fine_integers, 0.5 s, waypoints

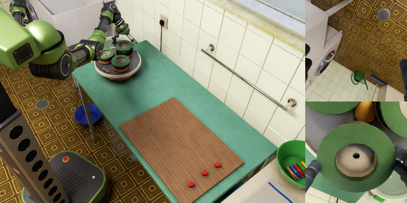R 731 -41 988, 0 0 -100, -28 96 0, 103, tips 0 -60 145, 12 59 146, -12 60 147. L 532 686 953, 33 34 -88, -94 6 -33, 126, tips 0 75 145, 12 -74 147, -12 -74 147. Base. Camera -372 -949 1981, 58 36 -73, 53 -85 0
73094,-4069,98779,4382,-31078,9,10256,0,-5995,14533,1151,5932,14612,-1151,6009,14652,53196,68570,95303,-18667,18697,103,12610,0,7519,14543,1151,-7409,14653,-1152,-7409,14653,0,0,0

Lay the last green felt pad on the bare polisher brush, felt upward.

73003,-4065,98711,4568,-31088,20,8762,0,-4076,14645,1152,4286,14709,-1152,4473,14771,53204,68588,95279,-18658,18693,103,12610,0,7519,14543,1152,-7410,14652,-1152,-7410,14652,4,11,3
